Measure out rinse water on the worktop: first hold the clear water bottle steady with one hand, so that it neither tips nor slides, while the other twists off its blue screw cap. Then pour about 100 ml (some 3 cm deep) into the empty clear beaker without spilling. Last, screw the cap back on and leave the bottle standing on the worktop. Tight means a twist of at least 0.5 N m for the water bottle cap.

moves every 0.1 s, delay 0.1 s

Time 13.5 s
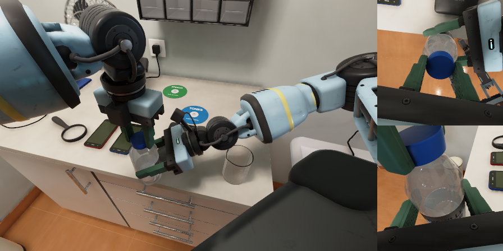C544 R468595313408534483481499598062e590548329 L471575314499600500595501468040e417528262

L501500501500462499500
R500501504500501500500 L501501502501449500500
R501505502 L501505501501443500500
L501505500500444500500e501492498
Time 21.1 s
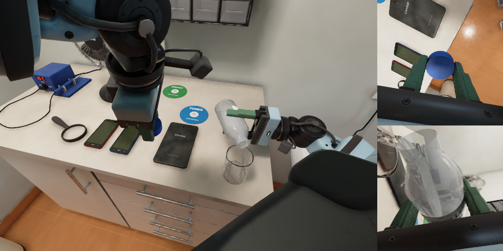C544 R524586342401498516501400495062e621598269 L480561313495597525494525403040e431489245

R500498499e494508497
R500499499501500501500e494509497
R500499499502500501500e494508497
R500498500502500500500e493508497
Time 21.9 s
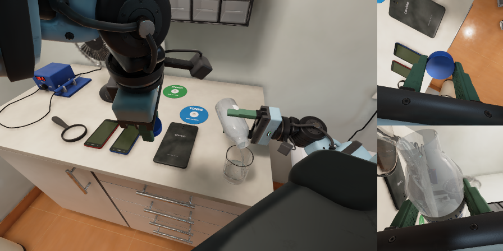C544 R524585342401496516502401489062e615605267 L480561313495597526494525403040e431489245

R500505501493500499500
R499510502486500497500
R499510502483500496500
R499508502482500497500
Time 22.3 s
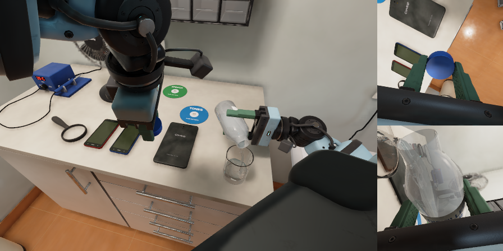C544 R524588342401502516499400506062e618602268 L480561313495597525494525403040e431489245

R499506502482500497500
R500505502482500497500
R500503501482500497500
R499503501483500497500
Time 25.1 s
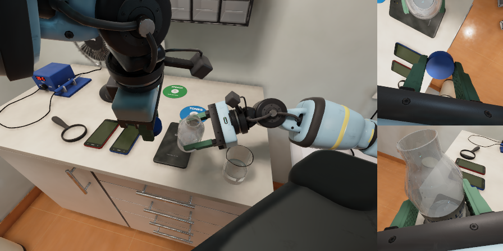C544 R490588326406532493483469593062e615576305 L480561313495597525494525403040e431489246

R457512475483500497500e461533517
R460513477484500497500e462530513 L500504500
R466511480485500497500 L500508499
R474509485489500498500 L500513499
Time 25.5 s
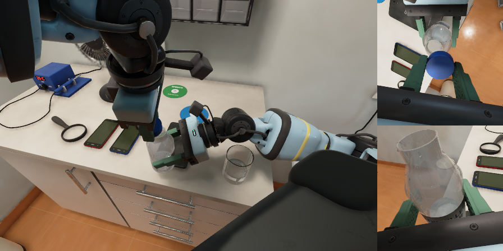C544 R473593316407534485481492598062e599589311 L480563313495597525494525403040e431490246

R483507490493500499500 L500515500
R491503495496500499500 L500511500
R497502498
R500502500499500500500
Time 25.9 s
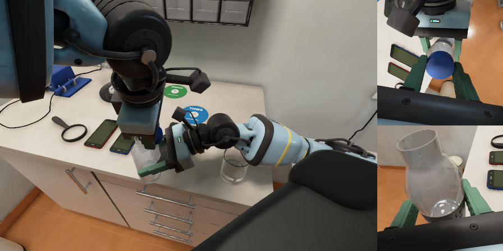C544 R468594314408535483481499598062e593593312 L480567313495597525494525403040e431491247

R500501500 L500500501
hold
hold
L487502502
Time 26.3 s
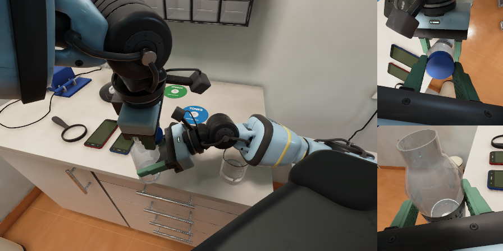C544 R467594314408534483481500598062e593593312 L480567313495597525494525403040e431491247

L476505503
L481507504
L493508504
L499508504
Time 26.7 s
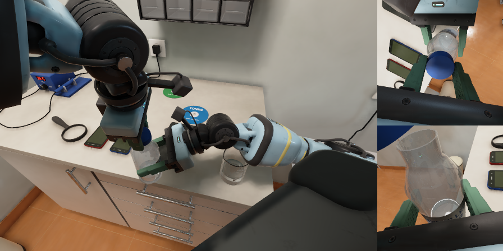C544 R467594314408534483481500598062e593593312 L473570314495597525494525403040e427492247

L500508504
L499506505
R501501500 L499506505
L500506506498500499500
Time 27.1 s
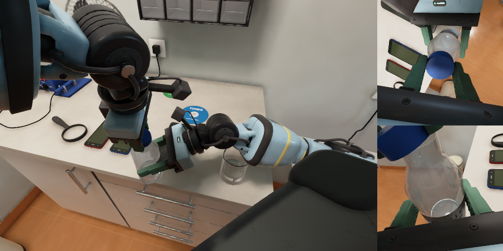C544 R468595314408535483482501598062e593593312 L473572316495597525495525403040e427494249

L500505507496500499500
L500505507493501498500
L500505505490501498500
L500506503489500497500
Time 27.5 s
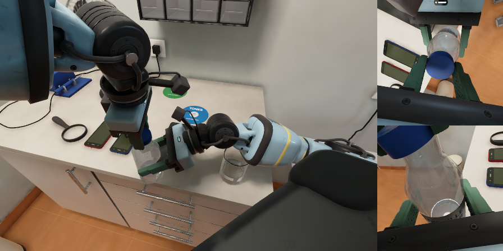C544 R468595315408535483482501598062e593593312 L472572317497599515495515401040e427498252

L501506502489500497500
L501507500491500498500
L502506499493501499500
L501506499496501499500
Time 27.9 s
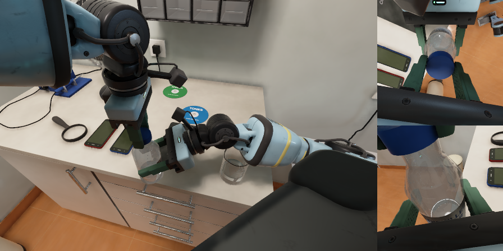C544 R468596314408535483482500598062e593593312 L472573316499600502495502400040e428503256

L501506500498500499500
hold
hold
Re502494503
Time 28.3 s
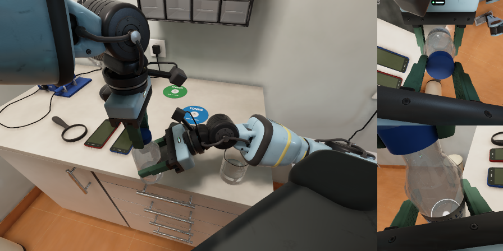C544 R468596314408535483482500598062e593593312 L472573316500600501495501400040e428503256

Re504485508
Re505478512
Re505475513
R499494499e503475512
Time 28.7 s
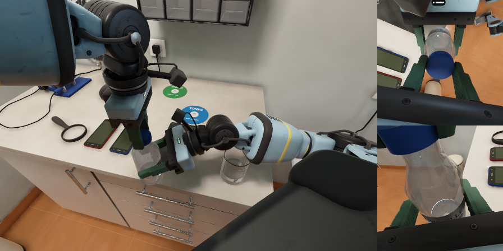C544 R468596313408535482482501598062e595585315 L472573316499600500495500400040e428503255

Re502477511
Re502478510
Re501479509
Re500479509
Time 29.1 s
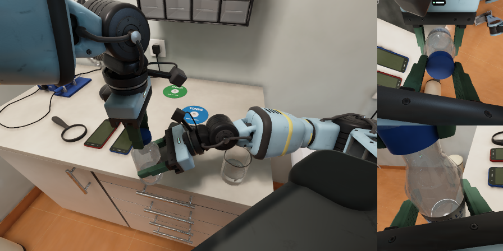C544 R468596314408535483482501598062e596576320 L472573316499600500495500400040e428503255

R499496499e499480508
Re499480507
Re498480507
Re498481507
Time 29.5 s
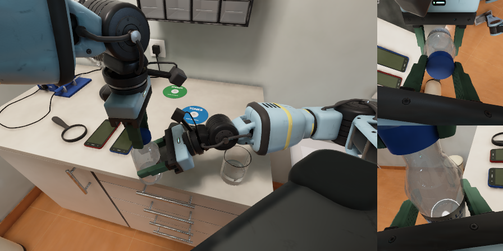C544 R468596314408535483482501598062e595567323 L472573316499600500495500400040e428503256

hold
Re499493502
hold
hold
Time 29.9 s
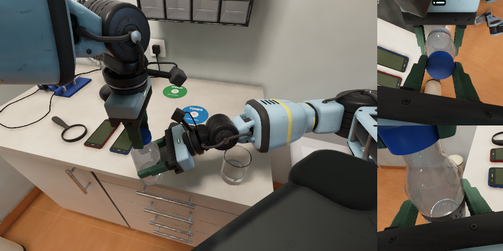C544 R468596314408535483482501598062e595564324 L472573316499600500495500400040e428503256

hold
L501501500
L501496500
R500497499501500501500 L501491500
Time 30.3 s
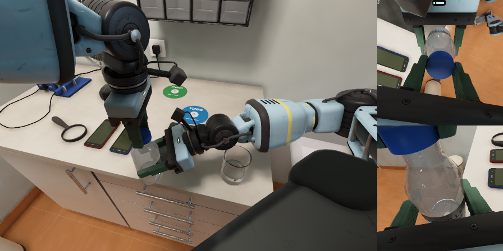C544 R468595314408534483482500598062e595564324 L472572316499600500495500400040e428503255

L501488500
L503487499502500500500
L506489498506500501500
R500501500 L512495497511500502500
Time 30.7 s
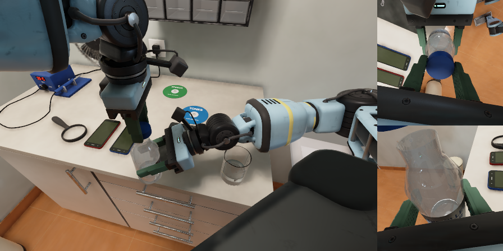C544 R468595313408534483482500598062e595564324 L474567316499600504495504400040e429499253

L517500496515500503500
L517503496515500503500
L513502497511500502500
L506502499
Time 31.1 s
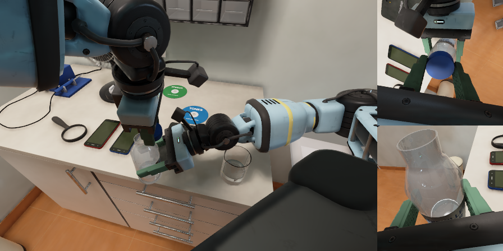C544 R468595314408534483482500598062e595564324 L481567314495597525494524403040e432492249

L501501500502500500500
hold
hold
L485502498
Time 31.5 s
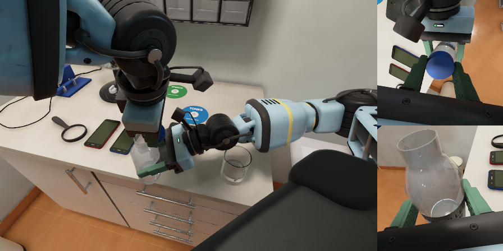C544 R468595313408534483482500598062e595564324 L481567314495597526494525403040e432492248

L471505497
L476508498
L491509501
L500509503
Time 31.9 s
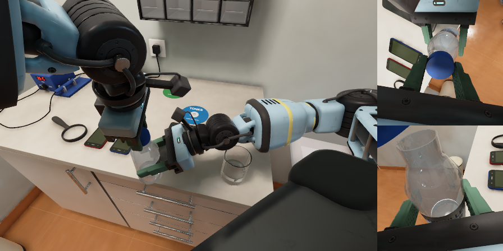C544 R468595314408534483482500598062e595564324 L473570314496597526495525403040e426492247

L501508504
L499506504
L498505504
L499505505498500499500
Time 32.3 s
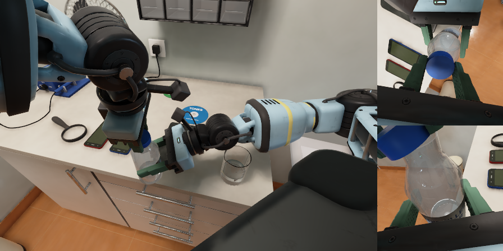C544 R468596314408535483482501598062e595564324 L472573315495597525495525403040e427494248

L499504506496500499500
L499504505493501499500
L499504502490500498500
L500503501489500498500
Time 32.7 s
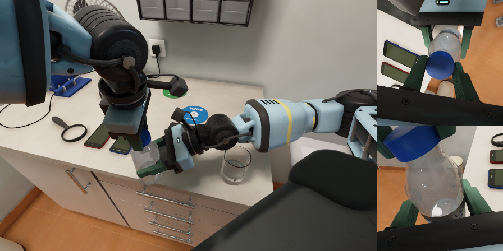C544 R468595314408535483482501598062e595564324 L472573316498599513495513401040e426498252

L501503500489500498500
L501502499491500499500
L501502499494500499500
hold
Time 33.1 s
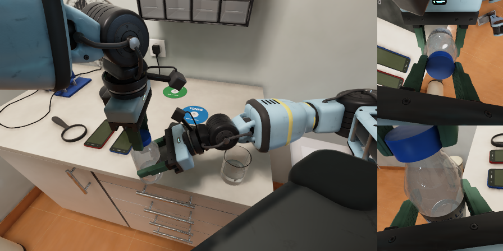C544 R468595313408535483482501598062e595564324 L472574316499600502495502400040e427503255

L501501498498500499500
L501501499
hold
L501502499498504499500
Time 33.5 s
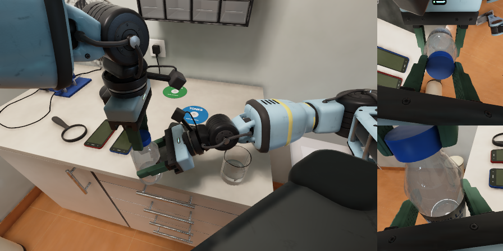C544 R468595313408534483482502598062e595564324 L472574316499600501495501400040e428503255

L501502499498523499500
L501502500498543499500
L501502500498553499500
L501502500498556499500
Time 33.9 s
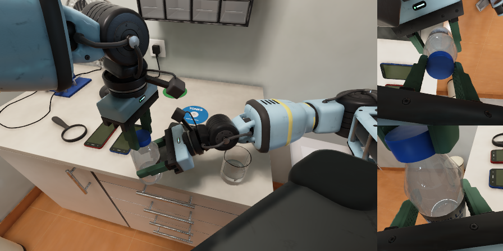C544 R468595313408534483482502598062e595564324 L472574316499600502437501423040e425507257

L501502499498556499500e494513505
L501502499498556499500
L501502499498556500500
L501501500498556500500
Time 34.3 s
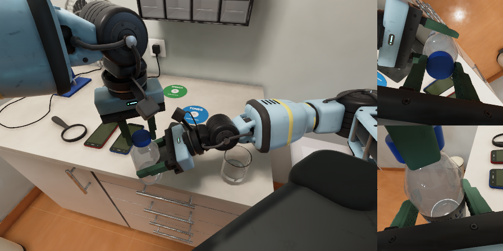C544 R468595313407534483482502598062e595564324 L472574316500600502401500484040e422512258

L500502500498556500500
L500502499498556500500
L500502499498556500500
L500502500498556500500e499509504
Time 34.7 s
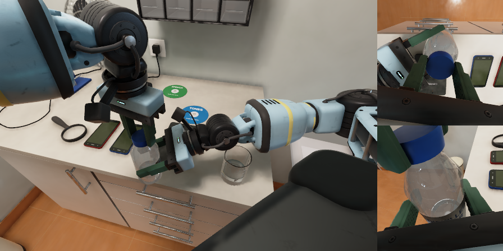C544 R468595313407534483482501598062e595564324 L472574316500600501422500562040e419517260

L500502500498556500500
L500501500499556500500
L500502500499556500500
L499501500500556500500
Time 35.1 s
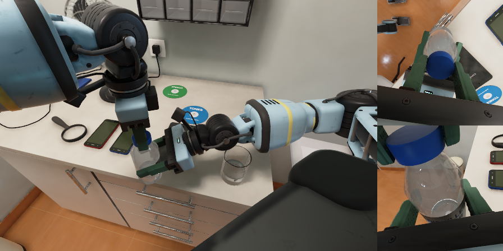C544 R468595313407534483482501598062e595564324 L473574316500600500493500600040e419522261

L499501500500556500500
L499501500500556500500
L500501500499556500500
L500501501500556500500e499506501
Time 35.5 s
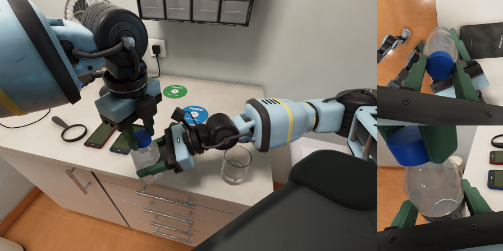C544 R468595314408535483482500598062e595564324 L472574316500600500569500572040e418526262

L500501501500556500500
L500500500500553499500
L500500500500543499500
L500500500500531499500
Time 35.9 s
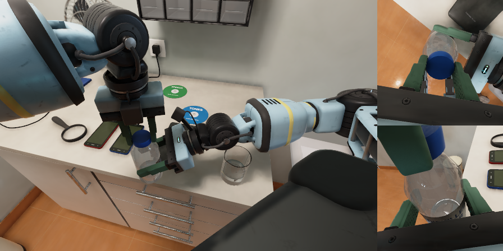C544 R468595314408535484483499599062e595563324 L472575316500600500600500507040e418528263

L500501499499518500500
L500500498499508500500
hold
hold
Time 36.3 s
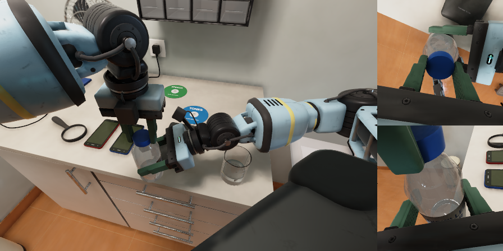C544 R468595315407535485484499599062e595563324 L472575316500600501600500494040e418529263

L500500498499503500530
hold
hold
L499500499
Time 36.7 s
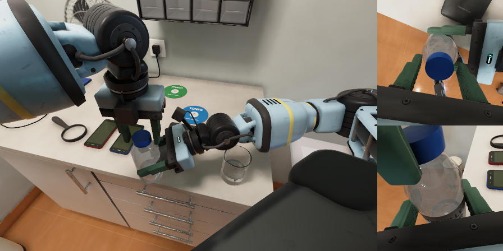C544 R468595313408534483482500598062e595564324 L472575316500600500600500492070e418529263

hold
hold
L500496500
L500488500
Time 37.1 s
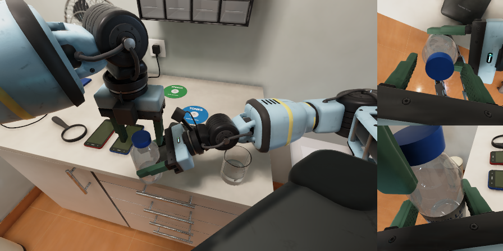C544 R468595313408534483482500598062e595564324 L472574316500600500600500491070e418528263

R502498502 L496479496
R506496505500501500500 L490472489
R513492511500503500500 L482470482
R521490517500506500500 L476474475
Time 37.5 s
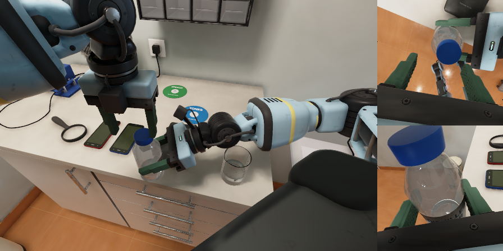C544 R471593316407534485484500599062e598562323 L468563311500600500600500491070e414523259

R529489524500508500500 L476482474e473488480
R535490530500509500500 L481488480
R540492533500509500500 L489493489
R541495534500510500500 L496497496
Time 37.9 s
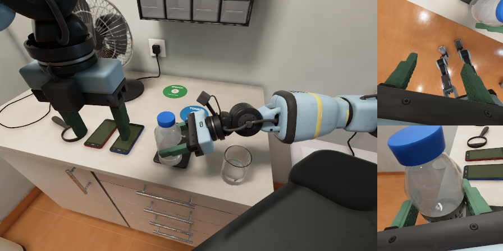C544 R485589328406534497497500600062e612558314 L460557303500600500600500491070e405519253

R541498535500510500500
R541499535501510500500
R541502534501510500500
R541505534500511500500
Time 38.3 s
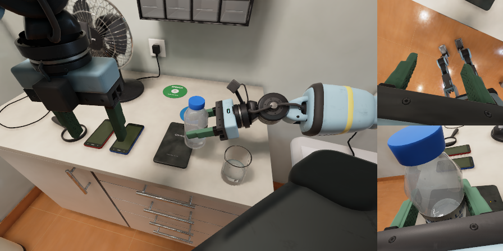C544 R503588343407534511512500599062e623552304 L460557302500600500600500491070e404519252

R540509533500510500500
R539514532500510499500
R537518529500509499500
R533521525500508500500
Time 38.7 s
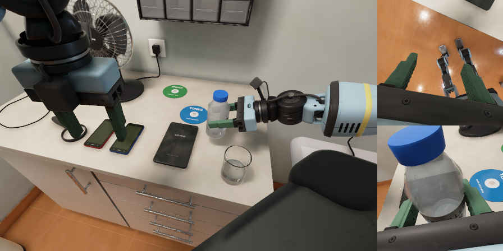C544 R520594356409535525526500596062e627548298 L460557302500600500600500491070e404519252

R525520520500506500500
R517517514500504500500
R510513508500503500500
R504508503
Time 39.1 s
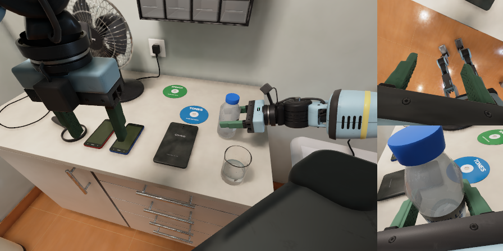C544 R528601363411534531533500594062e627548298 L460557302500600500600500491070e404519252

R500504501
hold
hold
hold
